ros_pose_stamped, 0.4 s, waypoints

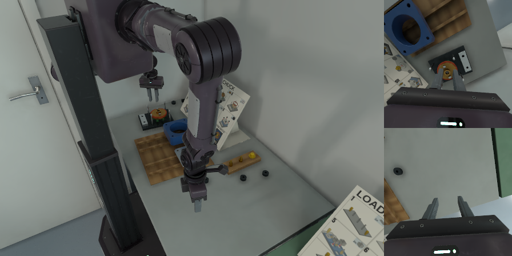R 66 -426 881, 0 0 -100, -41 -91 0, 48. L 248 182 922, 0 0 -100, -71 71 0, 23. Base. Camera -234 -844 1590, 45 65 -61, 81 -59 -2
right_pose: {position: {x: 0.0663, y: -0.4255, z: 0.8809}, orientation: {x: -0.978, y: 0.209, z: -0.001, w: 0.001}}
right_gripper: {position: 0.0478}
left_pose: {position: {x: 0.2481, y: 0.1821, z: 0.9219}, orientation: {x: 0.382, y: -0.924, z: 0.001, w: 0.001}}
left_gripper: {position: 0.0230}
base: {forward: 0.0000, left: 0.0000, turn_left: 0.000}

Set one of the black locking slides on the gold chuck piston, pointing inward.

right_pose: {position: {x: 0.0667, y: -0.4250, z: 0.8811}, orientation: {x: -0.979, y: 0.204, z: -0.001, w: 0.000}}
left_pose: {position: {x: 0.2479, y: 0.1833, z: 0.9218}, orientation: {x: 0.389, y: -0.921, z: 0.001, w: 0.000}}
base: {forward: 0.0031, left: -0.0010, turn_left: -0.029}
